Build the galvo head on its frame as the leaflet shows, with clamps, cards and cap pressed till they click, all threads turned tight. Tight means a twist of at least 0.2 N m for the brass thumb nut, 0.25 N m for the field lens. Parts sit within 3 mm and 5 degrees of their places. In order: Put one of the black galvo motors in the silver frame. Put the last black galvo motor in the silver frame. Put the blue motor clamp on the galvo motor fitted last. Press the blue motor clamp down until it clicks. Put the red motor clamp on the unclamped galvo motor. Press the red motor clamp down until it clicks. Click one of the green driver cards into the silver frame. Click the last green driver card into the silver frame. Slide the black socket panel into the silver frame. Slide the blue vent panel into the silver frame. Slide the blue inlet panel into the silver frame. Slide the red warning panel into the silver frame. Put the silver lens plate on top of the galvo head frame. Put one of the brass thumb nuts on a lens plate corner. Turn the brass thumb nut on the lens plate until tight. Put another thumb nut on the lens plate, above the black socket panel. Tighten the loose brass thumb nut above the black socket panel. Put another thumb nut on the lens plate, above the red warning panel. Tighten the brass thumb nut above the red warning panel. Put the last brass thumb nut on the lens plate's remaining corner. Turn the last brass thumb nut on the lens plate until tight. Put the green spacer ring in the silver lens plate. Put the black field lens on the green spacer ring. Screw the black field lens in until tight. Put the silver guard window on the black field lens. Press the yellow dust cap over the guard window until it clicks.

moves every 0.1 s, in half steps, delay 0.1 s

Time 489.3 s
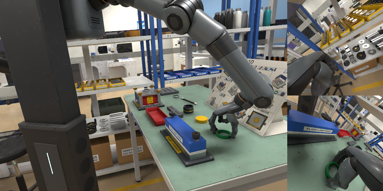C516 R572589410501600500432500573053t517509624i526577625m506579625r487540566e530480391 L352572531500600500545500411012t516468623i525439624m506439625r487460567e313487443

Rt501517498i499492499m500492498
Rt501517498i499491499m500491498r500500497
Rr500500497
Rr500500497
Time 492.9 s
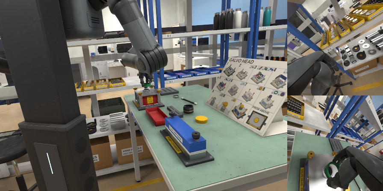C516 R500558527500600499552501585049t517512623i526577625m506578625r486543556e507513417 L352572531500600500545500411012t516468623i525439624m506439625r487460567e313486443

hold
R501500497
hold
R498502501
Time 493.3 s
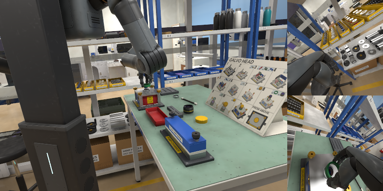C516 R500559527499600499553501585049t517512623i526577625m506578625r486543556e506513417 L352572531500600500545500411012t516468623i525439624m506439625r487460567e313486443

R501514502502500499500
R501528504e503500501
R501532504502500499500
R501528502
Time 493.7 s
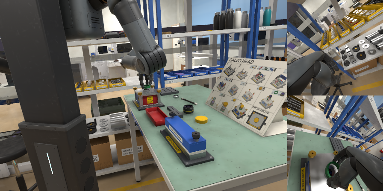C516 R500562527500600500553500585049t517512623i526577625m506578625r486543556e506513417 L352572531500600500545500411012t516468623i525439624m506439625r487460567e313487443

R498524501
R498518501
R500510500
hold
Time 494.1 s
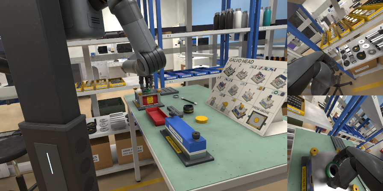C516 R500567528500600500553500585049t517512623i526577625m506578625r486543556e506514418 L352572531500600500545500411012t516468623i525439624m506439625r487460567e313487443

hold
Rt501509499i500496499m500495499
R502500499t500501500i500500501m500499500
Rt500499500i500501500m500501500
R500498500t500499500i500502500m500502500
R500492500t500498500i500502500m500502500
